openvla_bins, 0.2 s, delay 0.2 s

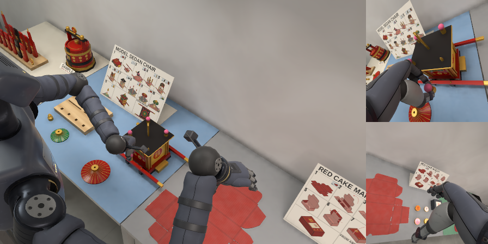R 124 181 941, -6 68 73, 89 -29 34, 96, tips 15 -12 123, 21 106 124, 4 106 125, -13 107 122, -28 104 102. L -224 143 1451, -5 68 73, -16 72 -68, 5, tips 15 -31 124, 16 -57 125, 7 -44 63, -10 -41 57, -22 -41 52. Camera 1353, 6 -68 -73

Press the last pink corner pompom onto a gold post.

128 128 128 128 128 128 255 128 128 128 128 128 128 128 128 128 128 128 128 128 128 128 148 115 134 128 129 130 0 128 128 128 128 128 128 128 128 128 127 126 127 128 128 128
